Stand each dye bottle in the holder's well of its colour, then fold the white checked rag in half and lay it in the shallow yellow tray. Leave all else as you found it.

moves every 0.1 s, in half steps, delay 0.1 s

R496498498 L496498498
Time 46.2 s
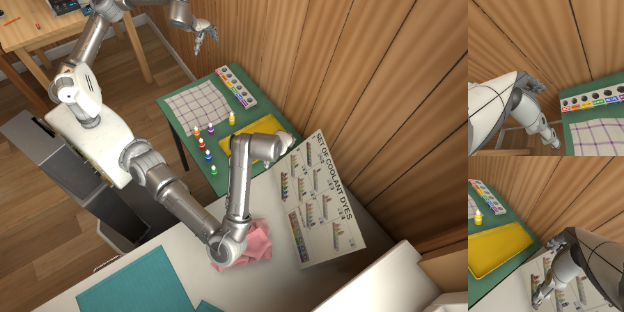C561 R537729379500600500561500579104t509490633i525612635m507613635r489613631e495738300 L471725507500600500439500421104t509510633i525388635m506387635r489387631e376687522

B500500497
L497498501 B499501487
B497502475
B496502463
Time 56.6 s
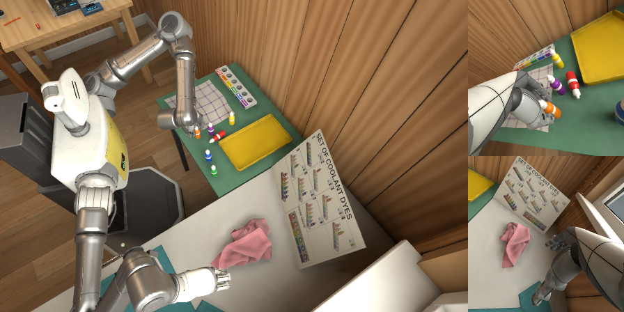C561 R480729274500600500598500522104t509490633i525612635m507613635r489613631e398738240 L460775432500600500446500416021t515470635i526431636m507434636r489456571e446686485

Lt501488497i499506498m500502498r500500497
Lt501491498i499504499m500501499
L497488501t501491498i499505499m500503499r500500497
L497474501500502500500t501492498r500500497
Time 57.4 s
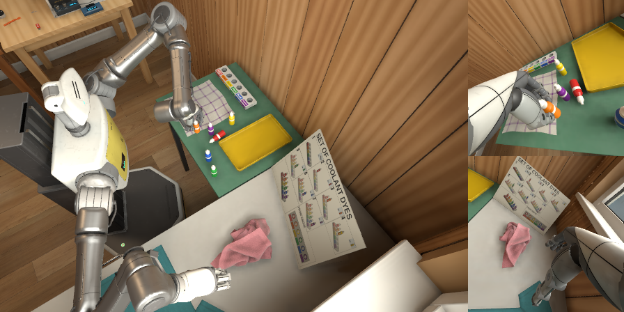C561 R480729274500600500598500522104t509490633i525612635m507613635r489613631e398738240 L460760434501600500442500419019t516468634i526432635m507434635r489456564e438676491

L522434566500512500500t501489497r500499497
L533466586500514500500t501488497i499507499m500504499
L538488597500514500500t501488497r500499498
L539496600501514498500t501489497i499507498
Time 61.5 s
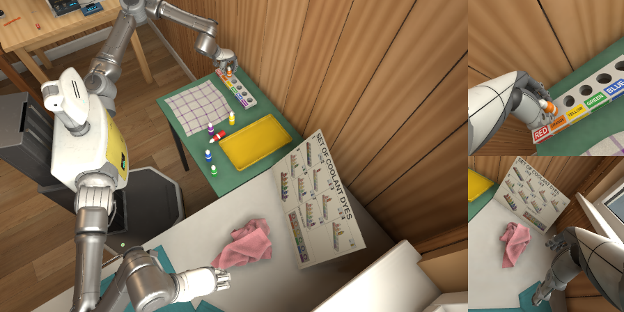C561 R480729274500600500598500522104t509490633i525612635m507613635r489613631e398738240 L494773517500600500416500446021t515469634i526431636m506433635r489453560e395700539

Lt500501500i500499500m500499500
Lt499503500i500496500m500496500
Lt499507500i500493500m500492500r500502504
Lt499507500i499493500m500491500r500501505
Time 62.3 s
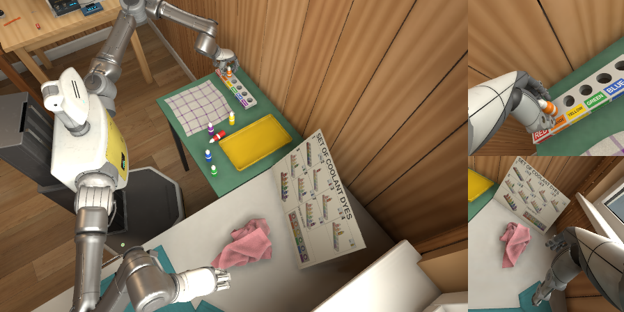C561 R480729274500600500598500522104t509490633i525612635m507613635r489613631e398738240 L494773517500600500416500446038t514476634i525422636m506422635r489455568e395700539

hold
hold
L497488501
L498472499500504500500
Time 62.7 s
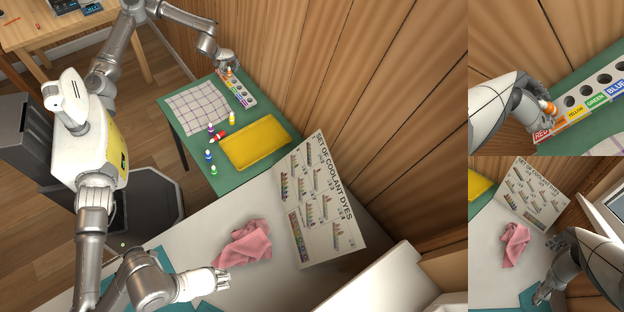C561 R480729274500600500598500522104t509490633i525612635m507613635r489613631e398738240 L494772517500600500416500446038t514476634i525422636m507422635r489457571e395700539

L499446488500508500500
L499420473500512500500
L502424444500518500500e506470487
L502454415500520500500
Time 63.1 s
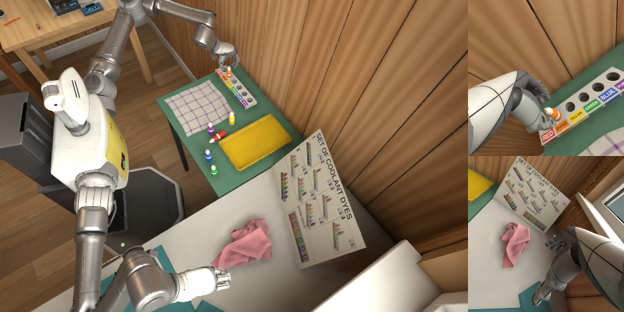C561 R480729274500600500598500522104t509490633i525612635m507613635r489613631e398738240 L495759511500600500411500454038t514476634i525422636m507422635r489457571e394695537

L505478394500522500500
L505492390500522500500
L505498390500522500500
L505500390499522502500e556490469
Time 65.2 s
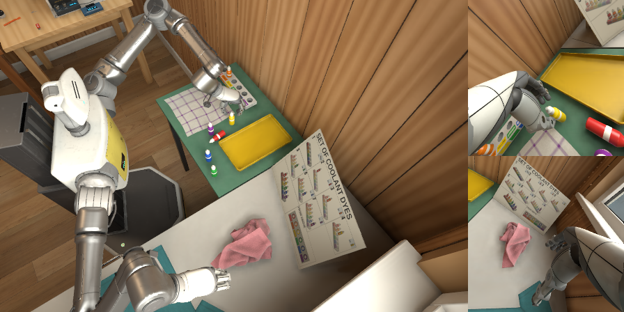C561 R480729274500600500598500522104t509490633i525612635m507613635r489613631e398738240 L499770450500600500401500487037t514476634i525423636m507423635r489457571e428695518

L497524501t501495500i500506500m500505500
L497512501t501495500i500506500m500505500
Lt501496500i500506500m500505500
L499502502t501496500i500507500m500505500
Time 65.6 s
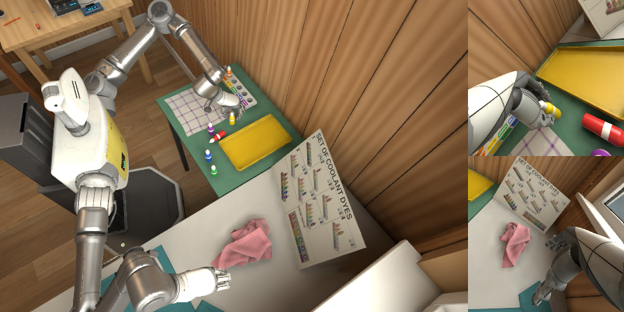C561 R480729274500600500598500522104t509490633i525612635m507613635r489613631e398738240 L499775450500600500401500487023t515469634i525431636m507430635r489457571e429697517

Lt500501500i500501500m500506500
Lt500496499i500503499m500501499
Lt501490497i499504498m499502498r500499498
Lt501487497i499505498m499502498r500500497
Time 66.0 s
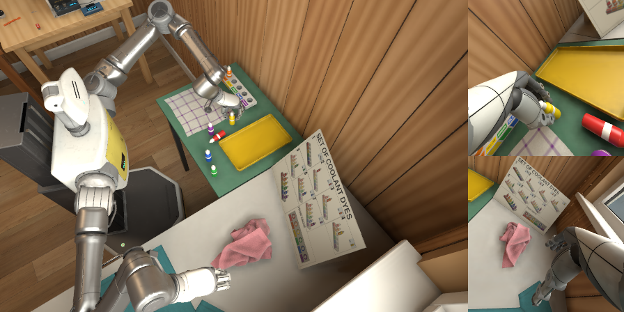C561 R480729274500600500598500522104t509490633i525612635m507613635r489613631e398738240 L499775450500600500401500487020t515468634i526433636m507432635r489456570e429697517

Lt501490498r500500497
L497490501t501491498r500500497
L497474501t501491498r500500497
L498446504500498500500t501491498r500500497
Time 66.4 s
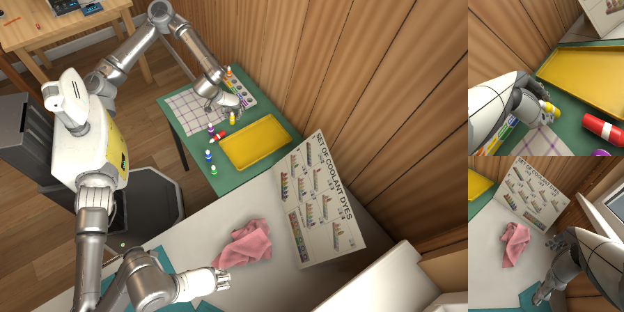C561 R480729274500600500598500522104t509490633i525612635m507613635r489613631e398738240 L499773450500600500401500487019t516468634i526433636m506432635r489456566e428696518

L497420505t500491498m500504499r500499497e479460497
L498406519500498500500t500491498i499506499r500499497
L498408541500496500500t500490497i499506498r500499497
L501432569500496500500t500490497
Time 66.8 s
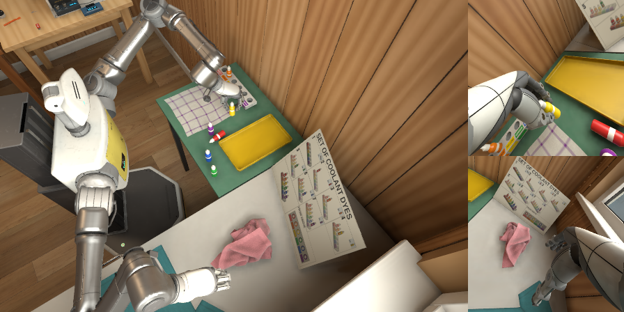C561 R480729274500600500598500522104t509490633i525612635m507613635r489613631e398738240 L499753456500600500401500484019t516468634i526433636m506432635r489455562e421688519

L502466591500496500500t500490497r500499498
L502490605500496500500t500489497i499507498m500504498
L503498607500494500500t500488497r500498499
L503498607t500488497e451514534
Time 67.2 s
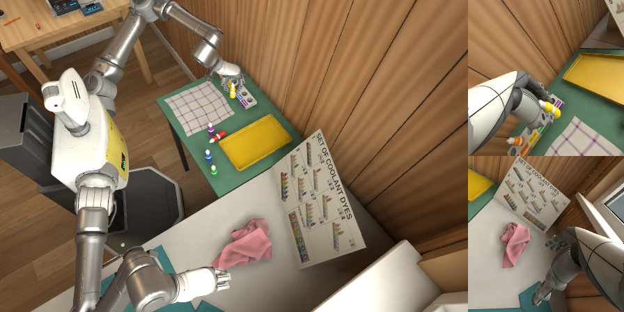C561 R480729274500600500598500522104t509490633i525612635m507613635r489613631e398738240 L500751478500600500402500481019t516467634i526433636m506432635r489454560e409691529

L501498606500496500500t500489497
L501502606501496498500t500489497
L502508605501496498500t500489497
L502532589t500489497
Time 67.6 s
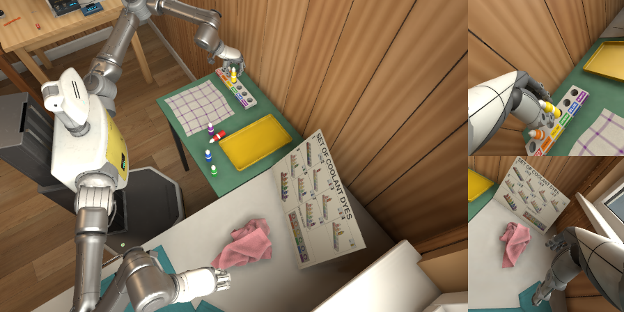C561 R480729274500600500598500522104t509490633i525612635m507613635r489613631e398738240 L501751498500600500402500479019t516467634i526433636m506432635r489453560e399695535

L500560566t500489497
L499566539t500489497
L498550514t500489497
L497528501t500489497
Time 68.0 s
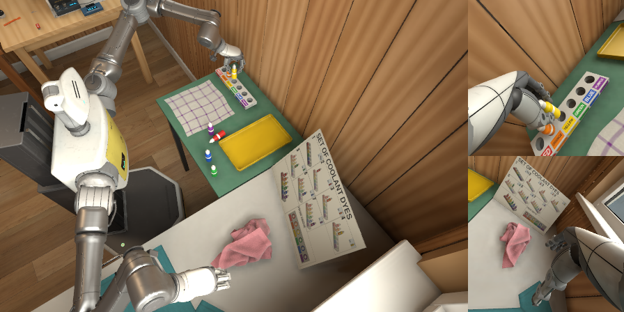C561 R480729274500600500598500522104t509490633i525612635m507613635r489613631e398738240 L501764508500600500402500478019t516467634i526433636m506432635r489453560e397700538

Lt500489497
Lt500489497
Lt500489497
Lt500489497
L499504502t499489497e506496496
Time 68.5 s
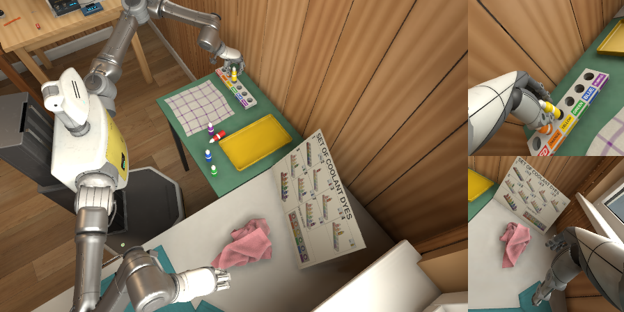C561 R480729274500600500598500522104t509490633i525612635m507613635r489613631e398738240 L501765508500600500402500478019t516467634i526433636m506432635r489453560e397701538

L498510499t499489497
L498518499t499489497
L498526499t499489497
L497526501t499489497
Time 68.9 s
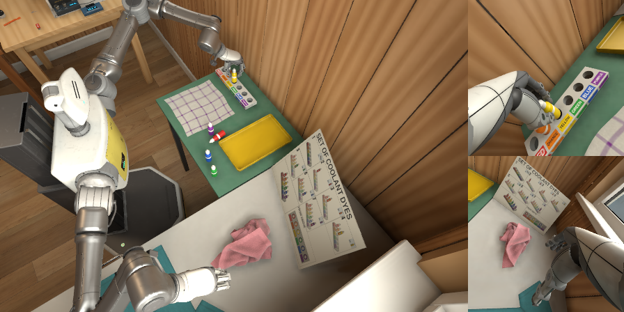C561 R480729274500600500598500522104t509490633i525612635m507613635r489613631e398738240 L501769507500600501402500478019t516467634i526433636m506432635r489453560e398701538

L497524501t499489497
L497516501t500495499i499503499m500502499
L497508501t500501500i500499500m500499500
hold
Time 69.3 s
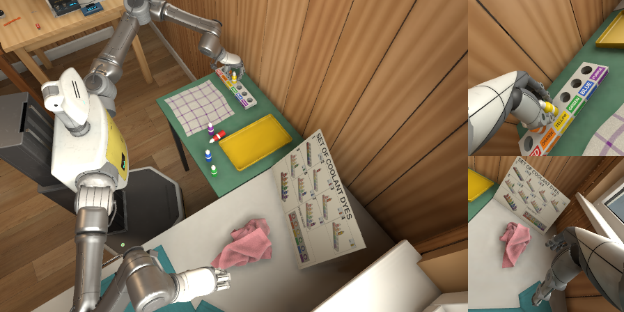C561 R480729274500600500598500522104t509490633i525612635m507613635r489613631e398738240 L501773508500600500402500478021t515469634i526432636m506431635r489453560e399703538

Li500499500m500499500
Lt500501500i500499500m500499500
Li500498500m500498500
Lt499505500i500494500m500495500r500501501
Lt499507500i500491500m500492500r500502505
Li500493500m500494500r500503507
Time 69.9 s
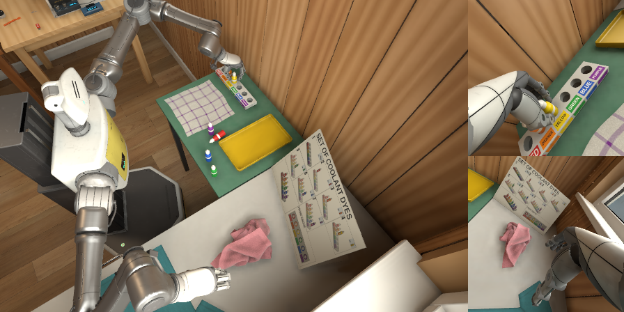C561 R480729274500600500598500522104t509490633i525612635m507613635r489613631e398738240 L501773508500600500402500478029t515472634i526427636m506427635r489454561e399703538

Lr500502507
Lr500501506
L498492499
L498476499
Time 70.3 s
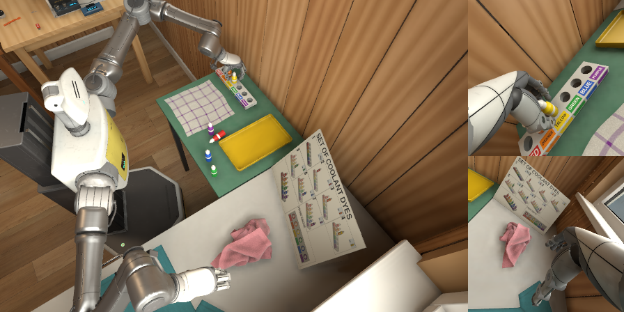C561 R480729274500600500598500522104t509490633i525612635m507613635r489613631e398738240 L501773508500600500402500478038t514476634i526422636m506423635r489456570e399702538

L495454491500502500500
L494428475500504500500
L490422451500506500500
L485444423500506500500
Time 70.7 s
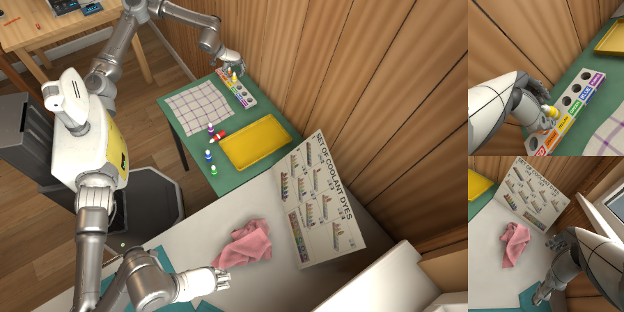C561 R480729274500600500598500522104t509490633i525612635m507613635r489613631e398738240 L500760502500600500402500481038t514477634i526422636m506422635r489456571e398698537

L483470404499506502500e527472480
L483488395499506502500
L480496391500506500500
L480498391500508500500
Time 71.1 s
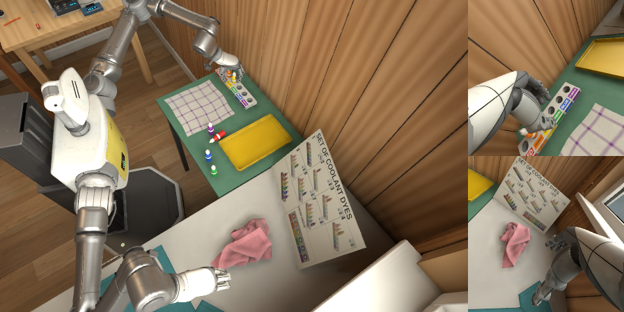C561 R480729274500600500598500522104t509490633i525612635m507613635r489613631e398738240 L497756483500600500401500485038t514477634i526422636m506422635r489456571e405693532

L479498393500508500500
L479500393499508502500e554480459
L480498391498508499500e555476453
L480498391498508499500
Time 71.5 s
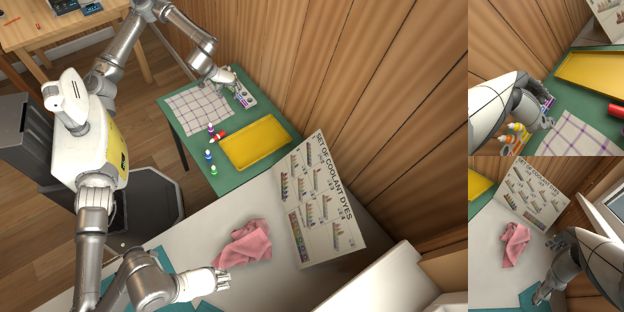C561 R480729274500600500598500522104t509490633i525612635m507613635r489613631e398738240 L492756456500600501400500491038t514477634i526422636m506422635r489456571e416689523

L479500393499508502500
L479500393499508502500
L479498393498508499500
L481498394498506499500
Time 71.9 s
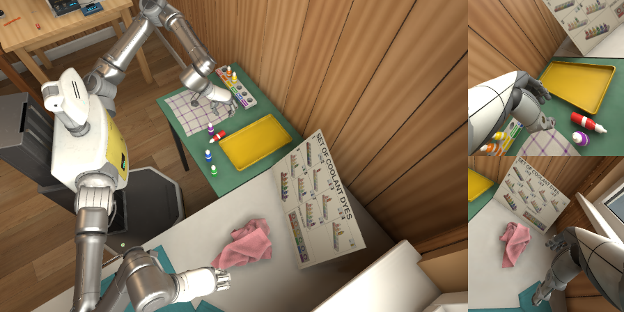C561 R480729274500600500598500522104t509490633i525612635m507613635r489613631e398738240 L488756433500600500400500497038t514477634i526422636m506422635r489456571e429685510

L479498393500506500500e556482418
L479498393500508500500e551482414
L479498393e548486412
L479498393498506499500e543490408
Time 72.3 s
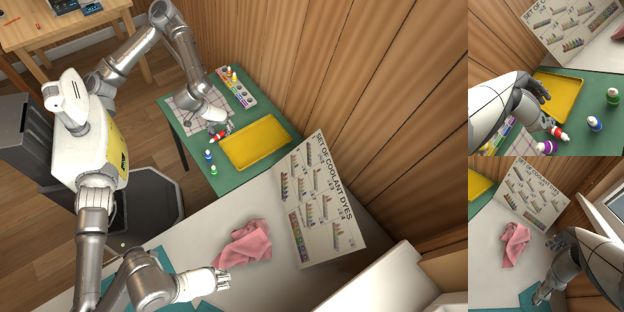C561 R480729274500600500598500522104t509490633i525612635m507613635r489613631e398738240 L484756409500600501400500501038t514477634i526422636m506422635r489456571e440682492

L480500396498506499500e539494406
L481506399e536498404
L484514415
L487522448
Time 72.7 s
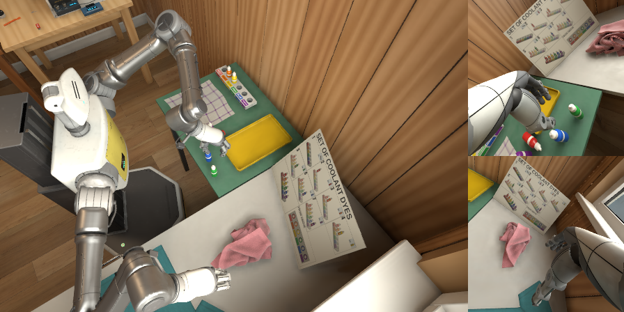C561 R480729274500600500598500522104t509490633i525612635m507613635r489613631e398738240 L481757389500600500400500504038t514477634i526422636m506422635r489456571e448681472

L491518476
L496510494
hold
L499498502500502500500
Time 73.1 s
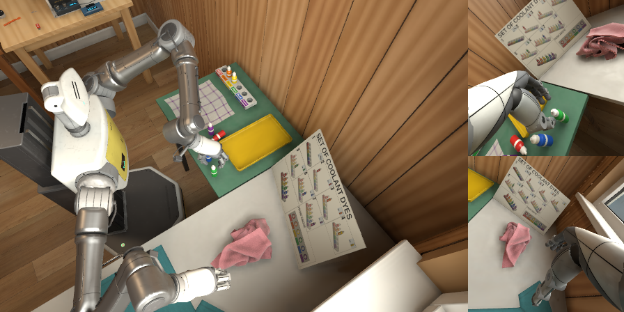C561 R480729274500600500598500522104t509490633i525612635m507613635r489613631e398738240 L480761384500600500400500504038t514477634i526422636m506422635r489456571e449682468

hold
hold
L497512501
L499526502
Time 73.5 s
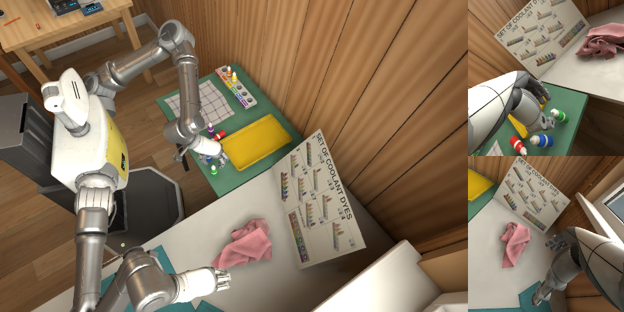C561 R480729274500600500598500522104t509490633i525612635m507613635r489613631e398738240 L480761384500600500400500504038t514477634i526422636m506422635r489456571e450683468

L499544502
L499556502t500498500i500503500m500501500
L499550502t501495500i500506500m500504500
L497534501t501495500i500506500
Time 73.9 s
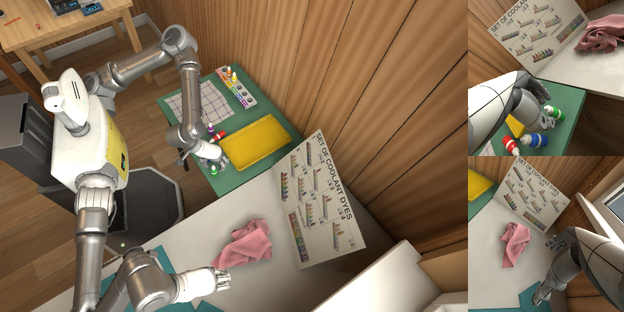C561 R480729274500600500598500522104t509490633i525612635m507613635r489613631e398738240 L481772384500600500400500504034t514475634i526425636m506424635r489456571e453688466

L497516501t501495500i500506500m500504500
L497506501t501496500i500506500m500505500
L497502501t501496500i500506500
L496502503t501496500i500507499m500505500
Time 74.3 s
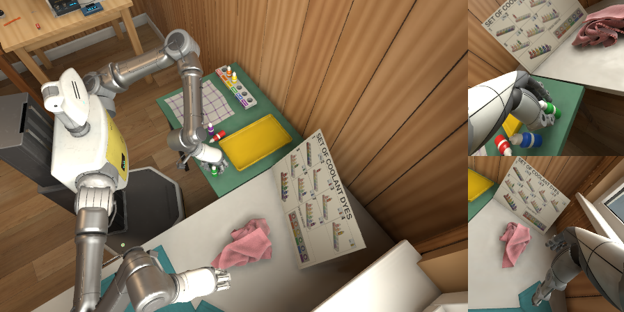C561 R480729274500600500598500522104t509490633i525612635m507613635r489613631e398738240 L481775384500600500400500505023t515469634i526432636m506430635r489456571e454690466

Lt500501500i499502499m500505500
L499500502m500505500
Lt500498500i499502500m501500500
Lt501492499i500503500m500500499
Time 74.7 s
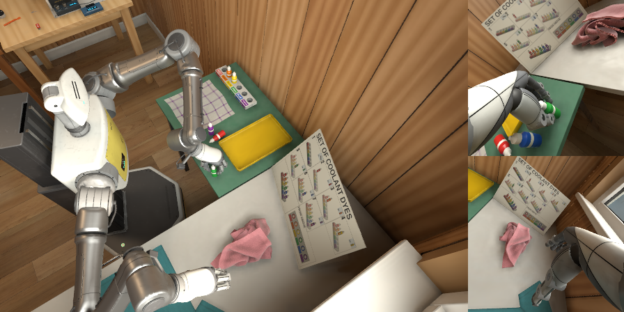C561 R480729274500600500598500522104t509490633i525612635m507613635r489613631e398738240 L481775384500600500400500504021t515471635i525433635m506434635r489456571e454690466

L497496501t501488498i500505499m500501499r500500497
L497484501t501490497m500503498
L497464501500498500500t501490498i499507498m500504499r500500497
L497434505500496500500t501491498m500505499r500500497
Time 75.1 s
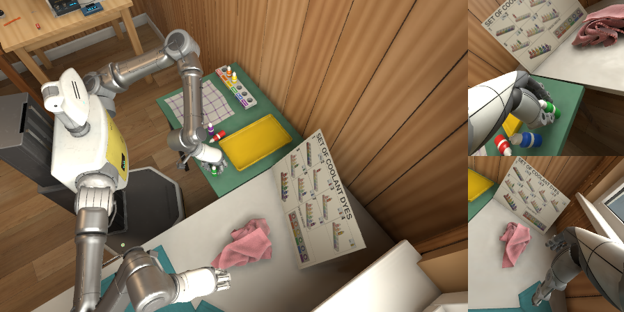C561 R480729274500600500598500522104t509490633i525612635m507613635r489613631e398738240 L481772384500600500400500504019t515468634i526433636m507433635r489456568e453688466

L499412511500496500500t501490498r500500497
L505408531500496500500
L511418556500494500500t501489497r500499497
L517446581500494500500t501488497i498507498r500499497
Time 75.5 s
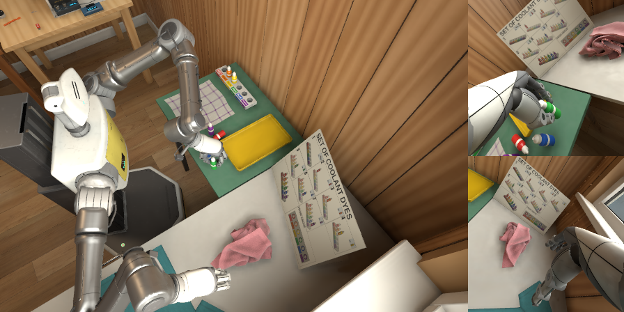C561 R480729274500600500598500522104t509490633i525612635m507613635r489613631e398738240 L482754391500600500400500500019t515469635i526434636m507434635r489456564e446679474

L520474595500494500500t501487497i498508498m499505498r500499497
L522492603500492500500t501487497r500499498e466504583
L522498605500492500500t501487497m500505498r500499498e463508580
L522500605500492500500t501487496r500499499e463514580
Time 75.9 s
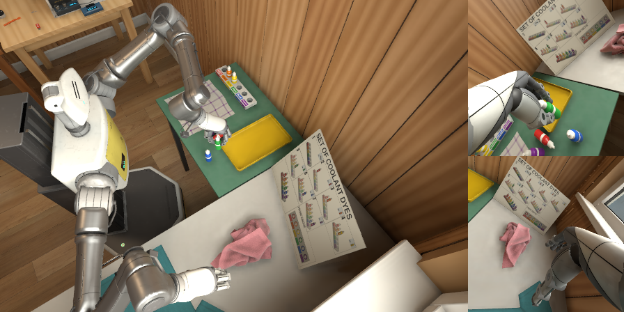C561 R480729274500600500598500522104t509490633i525612635m507613635r489613631e398738240 L487751409500600500400500496019t515468635i526434636m506434635r489455561e438680493

L522498605500492500500t501487496r500499499e461516574
L522498605502492501500t501487496
L523498603502494501500t501487497
L523500603500494500500t501487497
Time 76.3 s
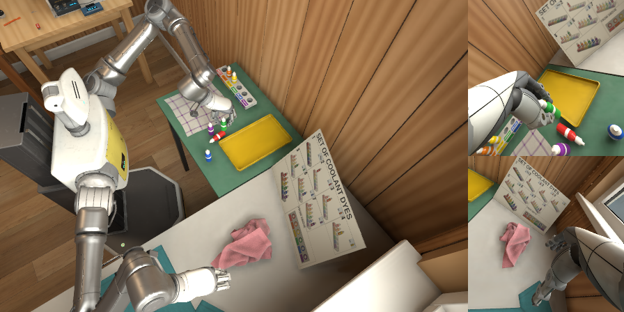C561 R480729274500600500598500522104t509490633i525612635m507613635r489613631e398738240 L492751434499600500401499490018t515468634i526434636m507434635r489454560e429684509

L522498605501492498500t501487497
L522498605501492498500t501487497i499508497
L522498605501492498500t501487496
L522500605500492500500t501487496e457516540
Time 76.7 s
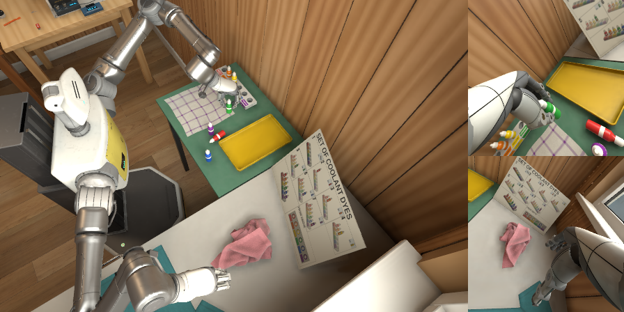C561 R480729274500600500598500522104t509490633i525612635m507613635r489613631e398738240 L498751457500600500401500484018t515468635i526434636m507434635r489454560e419688522

L523498603500494500500t501487497e460514534
L522498605500494500500t501487497e463516531
L522500605501494498500t501487497
L521506602501496498500t501487497
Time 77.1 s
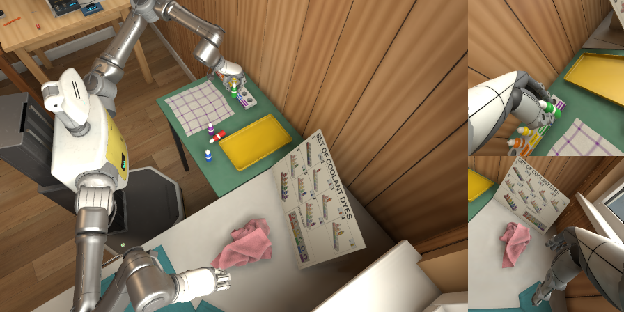C561 R480729274500600500598500522104t509490633i525612635m507613635r489613631e398738240 L503751479500600500402500480018t515468635i526434636m507434635r489454560e410692529

L521516598500496500500t501487497
L517540581t501487497
L511564558t501487496
L505560531t501487496
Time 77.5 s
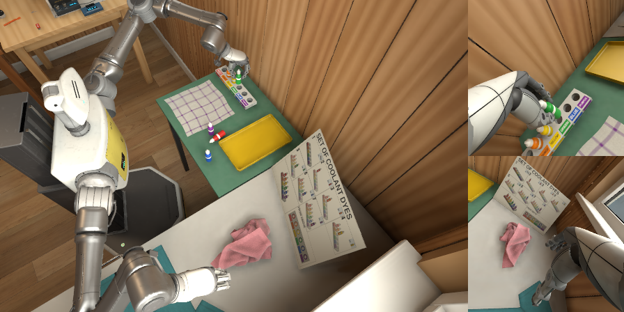C561 R480729274500600500598500522104t509490633i525612635m507613635r489613631e398738240 L507757495499600499402499478018t515468635i526434636m507434635r489454560e406698533

L499542511t501487496
L497520501t501487497
Lt501487497
Lt501487497
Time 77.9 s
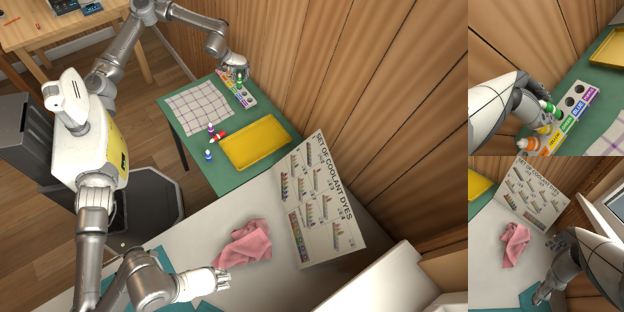C561 R480729274500600500598500522104t509490633i525612635m507613635r489613631e398738240 L507765498500600500402500478018t515468634i526434636m507434635r489454560e407701534

Lt501487497
Lt501487497
L499506502t501487497
L499514502t501487497
L499522502t501487497
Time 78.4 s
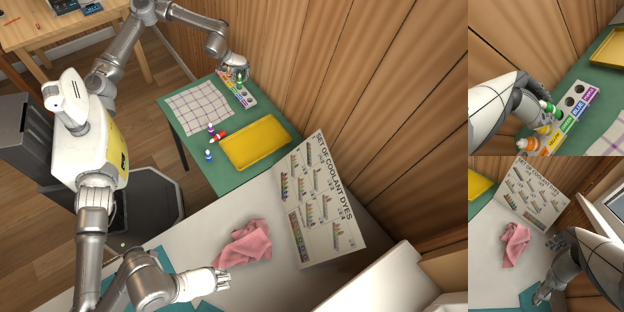C561 R480729274500600500598500522104t509490633i525612635m507613635r489613631e398738240 L507766498500600500402500478018t515468635i526434636m507434635r489454560e407701534

L497524501t501487496
L497524501t501487496
L498522499t501490497i499506498m500504498e508502497
L498512499t500497500i500502500m500501500
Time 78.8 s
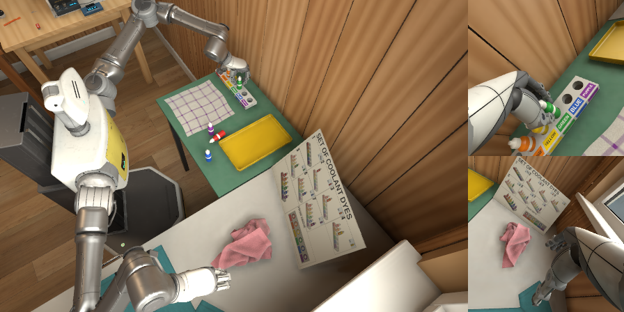C561 R480729274500600500598500522104t509490633i525612635m507613635r489613631e398738240 L508772498500600500402500478019t515468634i527434636m507434635r489454560e408703534

L497504501t500500501i500499500m500499500
Lt500501500
Li500499500m500499500
Lt500501500i500499500m500499500
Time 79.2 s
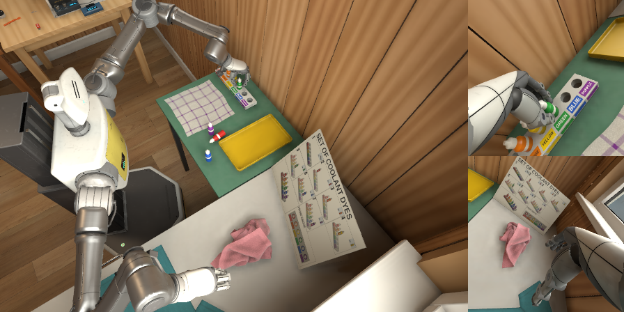C561 R480729274500600500598500522104t509490633i525612635m507613635r489613631e398738240 L507773498500600500402500478022t515470635i527433636m507432635r489454560e408703534

Lt500503500i500497500m500497500
Lt499505500i499492500m500493500r500501503
Lt499507499i499490499m500491500r500501506
Lt499504499r500501506
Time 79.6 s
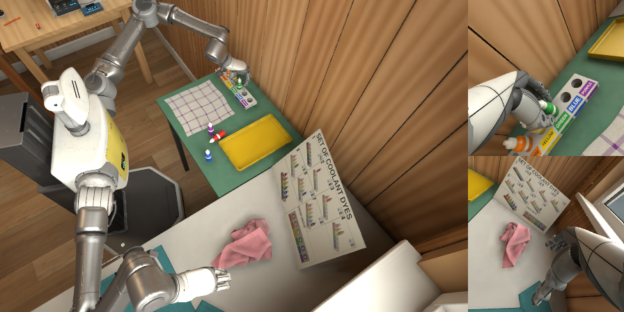C561 R480729274500600500598500522104t509490633i525612635m507613635r489613631e398738240 L507773498500600500402500478036t514476634i526424635m507424635r489455564e408703534

Li500497500r500501506
L498486499t500499500r500501505
L499468497500502500500r500501504
L493440486500504500500
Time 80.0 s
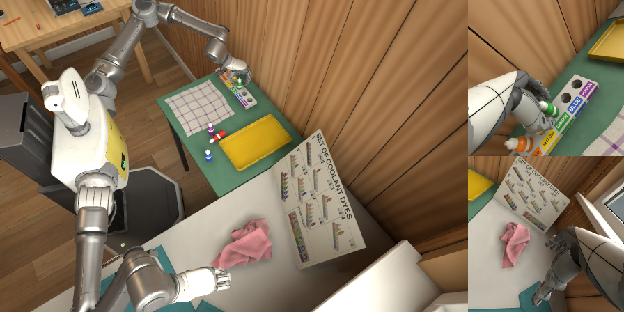C561 R480729274500600500598500522104t509490633i525612635m507613635r489613631e398738240 L507769498500600500402500479038t514476634i526422636m507422635r489456571e408702534

L487420472500506500500
L476428442500506500500
L468456417500508500500
L464480402500508500500
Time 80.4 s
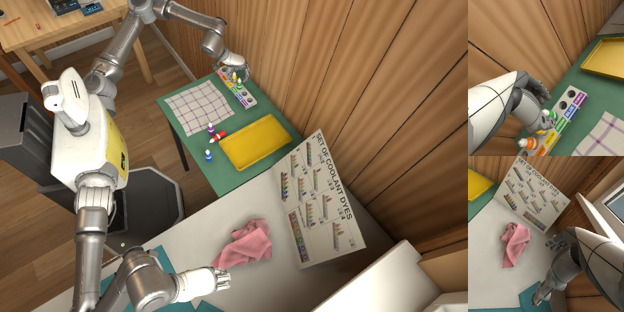C561 R480729274500600500598500522104t509490633i525612635m507613635r489613631e398738240 L502756483500600500401500484038t514476634i526422636m507422635r489456571e407696532

L462492396500508500500e527476475
L462498396500510500500e531474471
L460500397499510502500e537482469
L461500398499510502500e543484465
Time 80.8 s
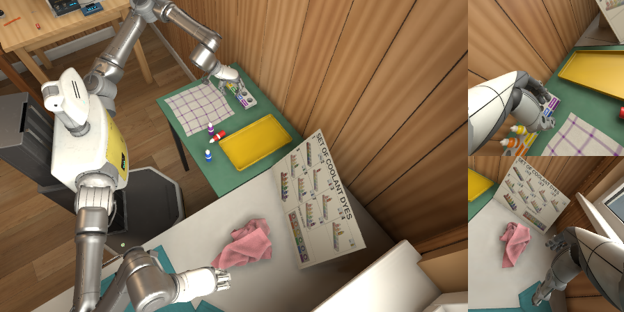C561 R480729274500600500598500522104t509490633i525612635m507613635r489613631e398738240 L495756464500600500401500490038t514476634i526422636m507422635r489456571e413691526

L462498396500510500500
L460498395500510500500
L460498397499508502500
L461498398497508501500
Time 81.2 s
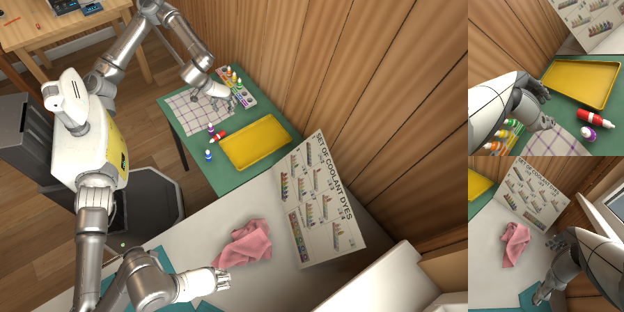C561 R480729274500600500598500522104t509490633i525612635m507613635r489613631e398738240 L486756438500600501400500497038t514476634i526422636m507422635r489456571e424687517

L462498396498508499500
L461500398500508500500e553478425
L461500398500508500500e551476420
L461504398e550482415
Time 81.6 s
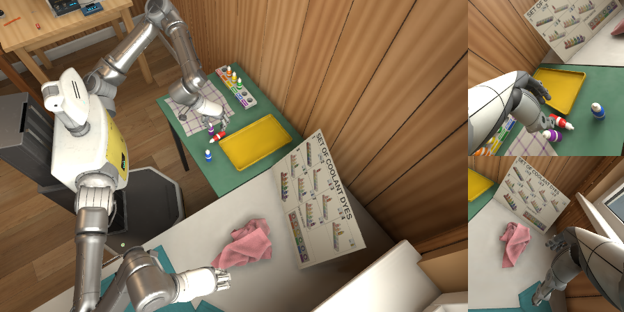C561 R480729274500600500598500522104t509490633i525612635m507613635r489613631e398738240 L479756418500600501400500502038t514476634i526422636m507422635r489456571e435682501

L463508403499504502500e548488412
L471516429
L483522461
L492516485498500499500
